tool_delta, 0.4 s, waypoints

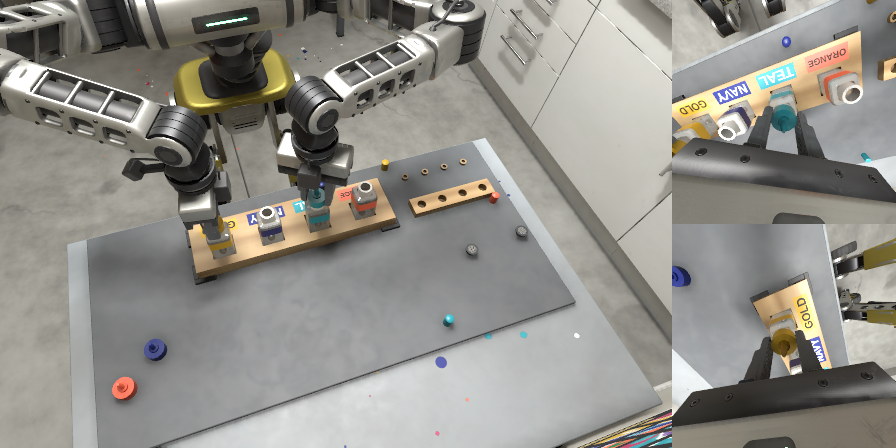R -193 643 397, 0 100 0, -16 0 99, 32. L -22 642 455, 0 100 1, 97 0 -24, 32. Base. Camera 763, 2 85 53, 100 -2 0

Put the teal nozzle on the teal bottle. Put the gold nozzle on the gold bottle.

R500500500500500452510 L499501500500500451515 B500500500
